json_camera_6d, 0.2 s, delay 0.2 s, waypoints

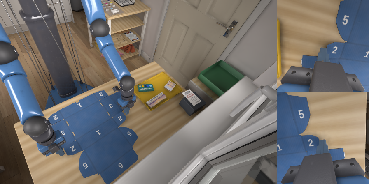R -370 288 718, 7 72 69, -78 47 -42, 0. L -71 117 900, -7 72 69, -76 41 -51, 0. Base. Camera 834, 14 -59 -79
{"right": {"position": [-0.370, 0.288, 0.718], "rotation": [0.626, 0.507, -0.592, -0.777, 0.471, -0.417], "gripper": 0.000}, "left": {"position": [-0.071, 0.117, 0.900], "rotation": [0.647, 0.557, -0.520, -0.759, 0.407, -0.508], "gripper": 0.000}, "base": [0.000, 0.000, 0.000]}

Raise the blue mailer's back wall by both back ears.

{"right": {"position": [-0.380, 0.308, 0.733], "rotation": [0.610, 0.513, -0.604, -0.782, 0.515, -0.352], "gripper": 0.000}, "left": {"position": [-0.066, 0.128, 0.925], "rotation": [0.657, 0.550, -0.515, -0.744, 0.362, -0.562], "gripper": 0.000}, "base": [0.000, 0.000, 0.000]}
